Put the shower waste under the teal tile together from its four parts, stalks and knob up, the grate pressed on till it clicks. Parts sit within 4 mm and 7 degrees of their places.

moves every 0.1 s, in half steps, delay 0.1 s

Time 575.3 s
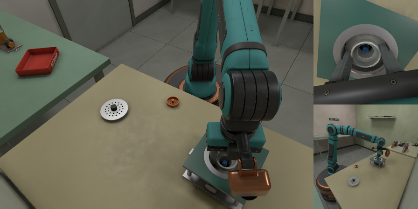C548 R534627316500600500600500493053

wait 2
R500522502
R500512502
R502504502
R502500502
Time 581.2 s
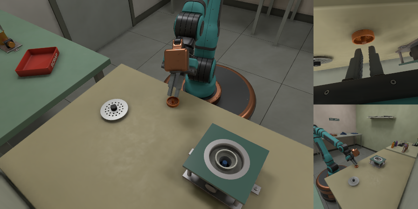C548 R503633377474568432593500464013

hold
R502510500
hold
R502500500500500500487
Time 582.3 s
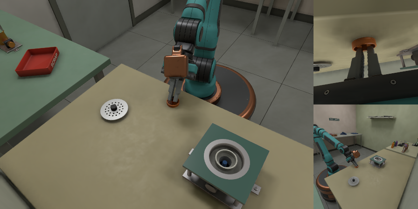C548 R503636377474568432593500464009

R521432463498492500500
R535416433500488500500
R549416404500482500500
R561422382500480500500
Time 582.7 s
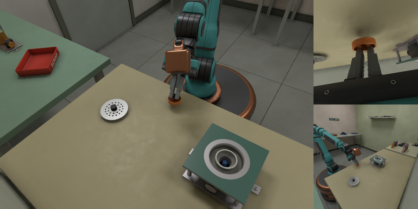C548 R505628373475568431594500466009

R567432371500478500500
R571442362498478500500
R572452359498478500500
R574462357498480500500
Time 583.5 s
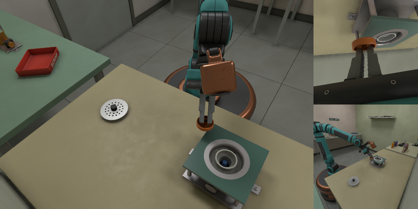C548 R524612333489568427599500486009

R551520404500490500500
R535528436498492500500
R518522467498496500500
hold
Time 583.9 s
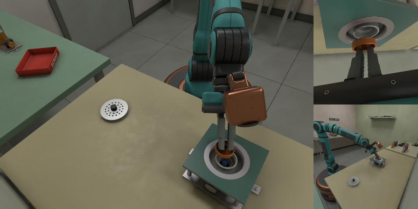C548 R533615315494568427600500492009

hold
hold
hold
hold
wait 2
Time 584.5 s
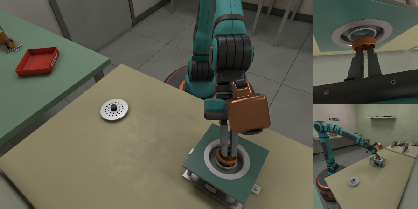C548 R533617314495568427600500493009

R500496504
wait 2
R502506504
R502516504
R502524502
R502526502
R502526502
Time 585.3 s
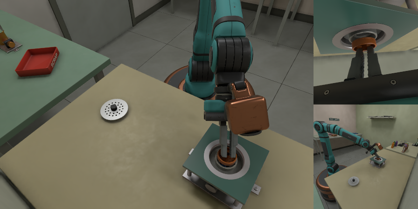C548 R534619314495568427600500493009

R502524504
R500516504
R500508502
hold
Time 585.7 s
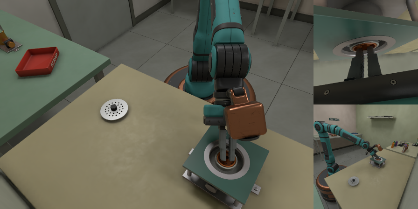C548 R534623314495568427600500493009

hold
hold
R502498502500500500510
R502498502500500500505
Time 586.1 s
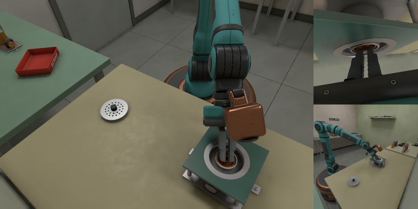C548 R534623314495568427600500493009

hold
hold
R500496504
hold
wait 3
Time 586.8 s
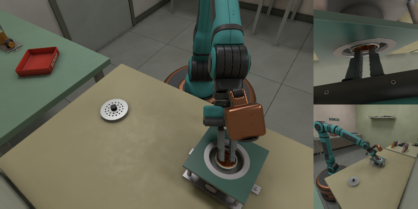C548 R534623314495568427600500493014

R500484502
R500468504
R489450511500502500500
R474442526500504500504
R444452552498510500500
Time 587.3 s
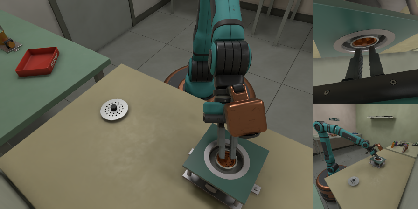C548 R532618315494568427600500492015

R416468576498516500509
R393486593498520500500
R383496601500524500506
R380504603500526500500
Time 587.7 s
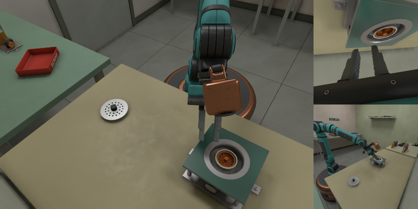C548 R519614327488567427599499484030

R377508605500526502508
R376510605498528502500
R375512605498528502500
R376514604498530502500
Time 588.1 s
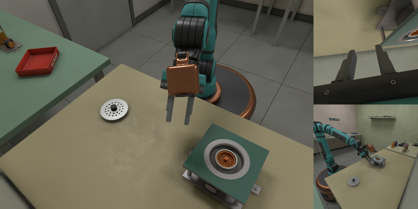C548 R500616342478567429596499471038

R375516603500530502500
R374518602500530502500
R373520601500532502500
R373524601500532502500
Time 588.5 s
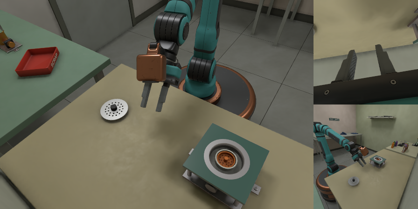C548 R482619357468566432590499457038

R375526598499532502500
R379532590501530502500
R388534578501528502500
R411534556500522500500
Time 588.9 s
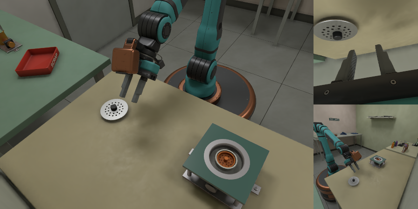C548 R464623370458566438582500443038

R435532535500516500500
R461524520
R481514510501506502500
hold
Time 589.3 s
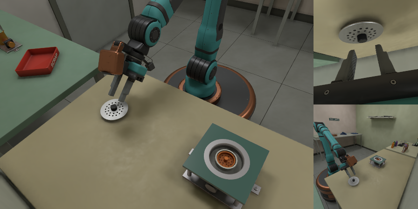C548 R455628375454566441579499438038

hold
hold
hold
R491502489
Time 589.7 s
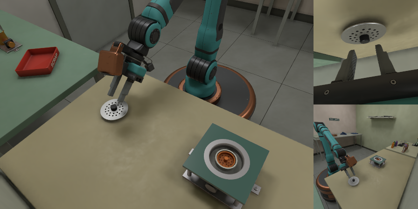C548 R455628375453566441578500437038

R484506479
R479514475
R481522479
R489524488
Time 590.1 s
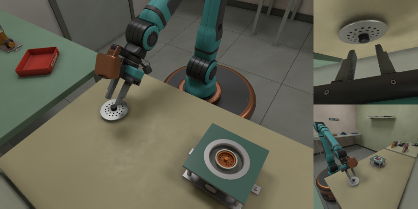C548 R452630372453566441578500437038

R494524494
R499524498
R500522500
R501516502
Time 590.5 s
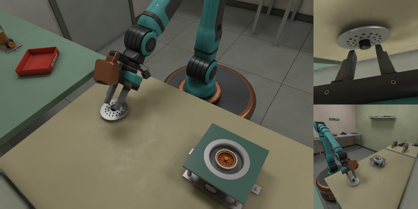C548 R452634371453566441578500437038

hold
hold
R503498501500500500463
R503498501
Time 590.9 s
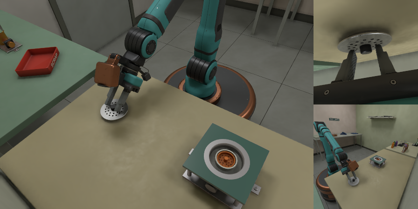C548 R452635371453566441578500437037

hold
R501498502
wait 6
R502500499
hold
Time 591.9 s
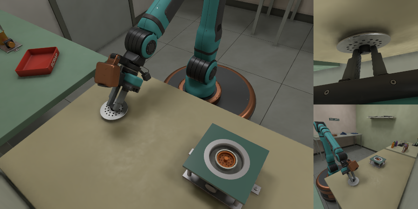C548 R452635371453566441578500437021

hold
hold
R512486493500498500500
R525472483500494500500
R557454463500486500500
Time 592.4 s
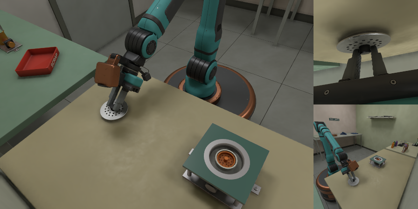C548 R452635370453566441578500438021

R585444443498480501500
R610440427498474501500
R624442417498472501500
R631442412499470498500
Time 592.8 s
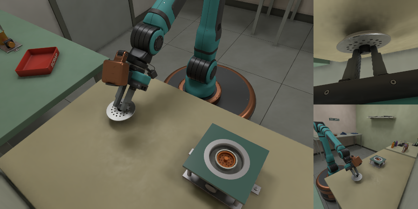C548 R464627362459566437584500445021

R636446412499468498500
R637448411499468498500
R638452409499468498500
R638454409500470500500
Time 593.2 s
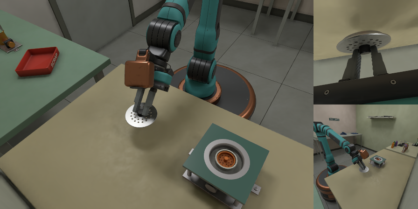C548 R483620349469566432591500459021

R638458408498470500500
R640462407498470500500
R640466409498470498500
R641470408498472498500
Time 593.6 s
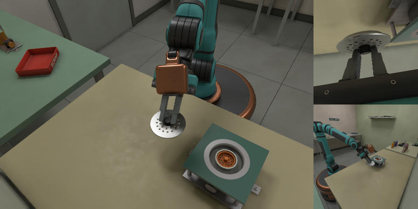C548 R501614337478566428596501471021

R640478408500472498500
R633492412500474498500
R622506421500476500500
R592522441
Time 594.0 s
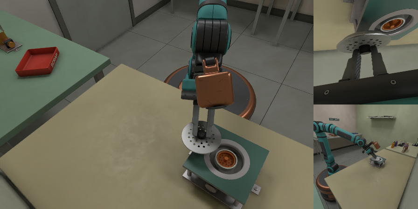C548 R523611321490566426599500486021

R561530462498488500500
R533524482
R517514493
hold
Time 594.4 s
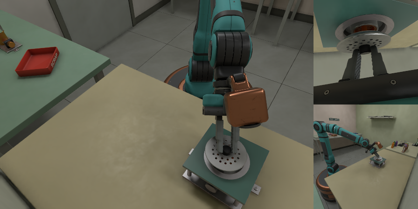C548 R533615315494566425600500493021

hold
hold
hold
R500504502
R502512502
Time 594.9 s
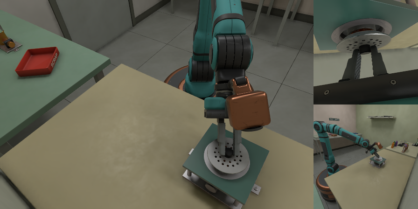C548 R534616314495566425600500493021

R502518502
R502518502
R502520504
R500524504
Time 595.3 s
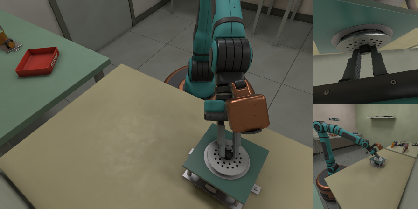C548 R534619314494566425600500493021

R500528502
R500530502
R500538502
R502542502
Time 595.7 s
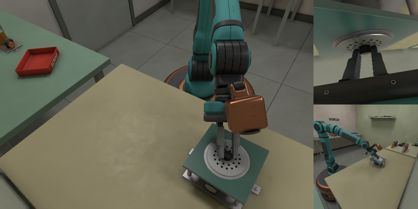C548 R534620314495564423600500493021

R502542502
R502538500
R502526500
R502512500
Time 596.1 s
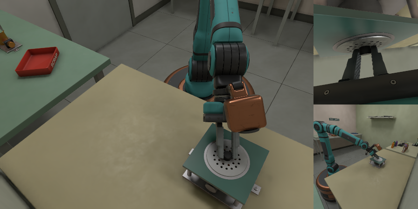C548 R534620315494562422600500493021

R502502500
R502492500
hold
R502490502
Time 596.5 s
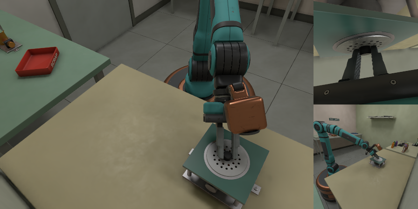C548 R534620314495565424600500493021

hold
hold
R502492502498500500525
hold
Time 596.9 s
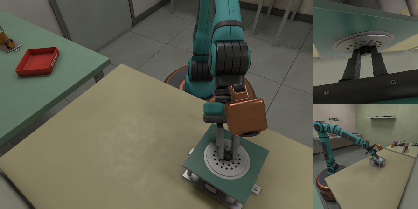C548 R534620314495566425600500493021

hold
R500496502500500500500
hold
hold
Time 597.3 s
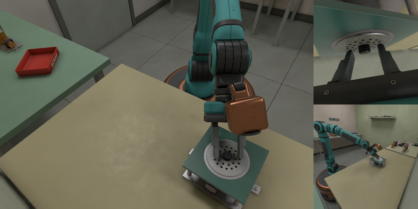C548 R534620314495566425600500493046

R502494502500500500512
R502482504
R501464508500500500534
R502436522
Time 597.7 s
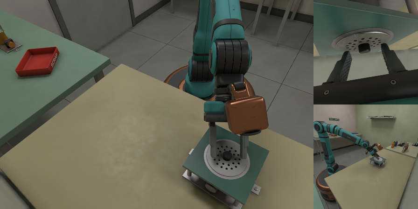C548 R534618314495566425600500493078

R503414538500500500532
R505398561
R507394577
R506402585
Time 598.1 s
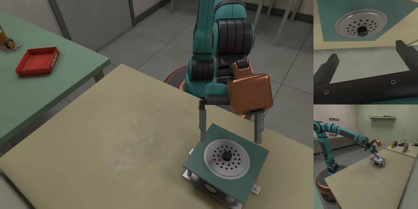C548 R534605321495566425600500493110

R507416583
R506434569
R505454555
R503470534
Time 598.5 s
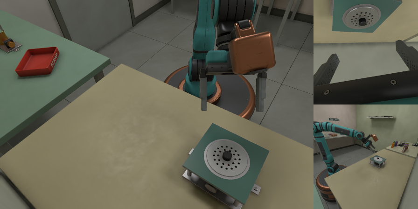C548 R535594332495566425600500493110

hold
hold
hold
hold
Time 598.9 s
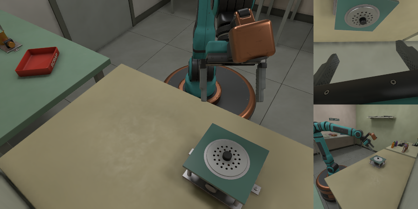C548 R535592334495566425600500493110

hold
hold
hold
hold
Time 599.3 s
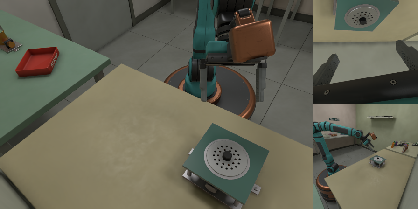C548 R535592334495566425600500493110

hold
hold
hold
hold
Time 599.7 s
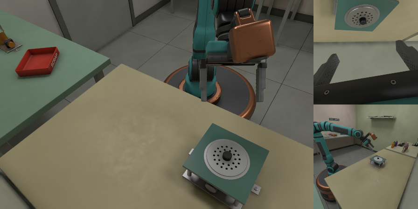C548 R535592334495566425600500493110

done
